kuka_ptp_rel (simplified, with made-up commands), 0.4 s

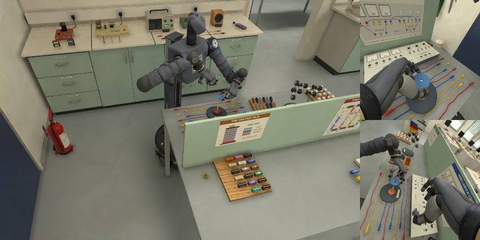R joints 133 76 -93 132 -67 76 -150, 359 -210 349, -6 9 -99, 84 54 0, 40, tips 15 9 116, 15 85 117, 7 43 74, -10 40 66, -22 39 60. L joints 36 14 -31 115 71 -90 28, 393 -45 166, -50 -41 -76, -65 76 1, 29, tips 15 -16 124, 15 -76 125, 6 -44 64, -10 -42 57, -22 -41 52. Torso joints 712. Base. Camera 1008 -1283 1238, -45 56 -70, 76 65 3

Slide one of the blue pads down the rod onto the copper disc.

R: PTP_REL {A1 -0.04, A2 0.08, A3 -0.03, A4 -0.03, A5 -0.01, A6 -0.01, A7 -0.11}
L: PTP_REL {A1 -5.53, A2 0.53, A3 0.52, A4 -0.27, A5 0.01, A6 4.09, A7 -1.50}
L: GRIP(14.3)
